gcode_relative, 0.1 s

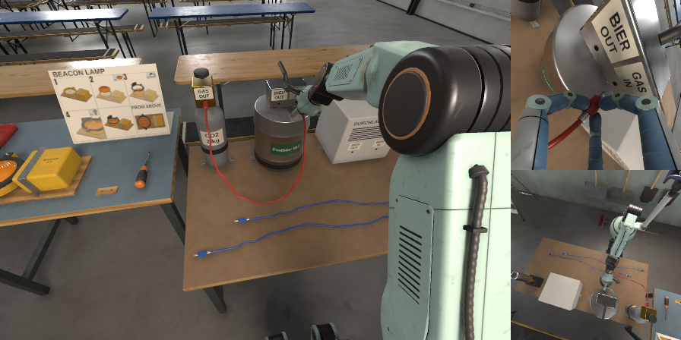R 697 -83 322, 68 0 -73, 37 -86 35, 17, tips 0 -19 132, 12 6 133, -15 8 132. Base. Head -10 48. Camera 52 196 755, 66 -12 -74, -17 -98 0

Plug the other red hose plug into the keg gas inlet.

G91 G1 X0.0 Y0.0 Z0.0 A0.0 B0.0 C0.0 S1.3
